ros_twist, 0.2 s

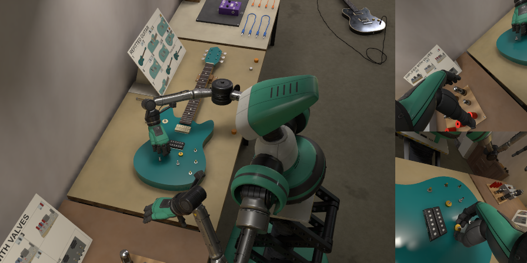R 549 7 59, 1 0 -100, -71 71 -1, 15, tips 16 30 124, 23 61 126, 6 59 125, -10 41 66, -21 39 60. L 336 416 258, 0 0 -100, -100 0 0, 96, tips 15 12 123, 21 -106 124, 4 -106 125, -13 -107 122, -28 -104 102. Base. Camera -24 992 1400, 26 -62 -74, -93 -36 -3

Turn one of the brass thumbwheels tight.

right_twist: {linear: {x: 0.003, y: -0.002, z: -0.001}, angular: {x: 0.00, y: 0.01, z: -0.72}}
right_gripper: {position: 0.000}
right_thumb: {thumb_x: 0.001, thumb_y: 0.033, thumb_z: -0.008}
right_index: {index_x: 0.001, index_y: -0.007, index_z: -0.005}
right_middle: {middle_x: 0.000, middle_y: -0.010, middle_z: -0.005}
right_ring: {ring_x: 0.000, ring_y: 0.000, ring_z: -0.010}
right_little: {little_x: 0.005, little_y: 0.000, little_z: -0.011}
left_twist: {linear: {x: 0.000, y: 0.000, z: 0.000}, angular: {x: 0.00, y: 0.00, z: 0.00}}
left_gripper: {position: 0.096}
left_thumb: {thumb_x: 0.000, thumb_y: 0.000, thumb_z: 0.000}
left_index: {index_x: 0.000, index_y: 0.000, index_z: 0.000}
left_middle: {middle_x: 0.000, middle_y: 0.000, middle_z: 0.000}
left_ring: {ring_x: 0.000, ring_y: 0.000, ring_z: 0.000}
left_little: {little_x: 0.000, little_y: 0.000, little_z: 0.000}
cmd_vel: {linear: {x: 0.000, y: 0.000}, angular: {z: 0.00}}
